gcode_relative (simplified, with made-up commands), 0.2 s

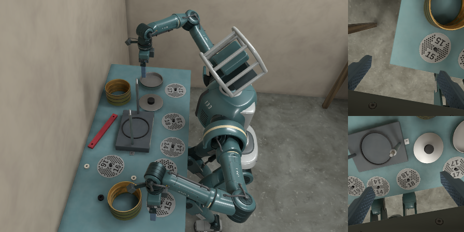R 433 -208 369, 0 0 -100, 0 -100 0, 110. L 314 475 274, 0 0 -100, 0 -100 0, 110. Base. Camera 265 1007 1353, 0 -67 -74, -100 -6 5

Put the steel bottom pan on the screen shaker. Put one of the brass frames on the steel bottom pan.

T2 G91 G1 X0.5 Y0.0 Z-0.6 A0.0 B0.0 C0.3 S110.0
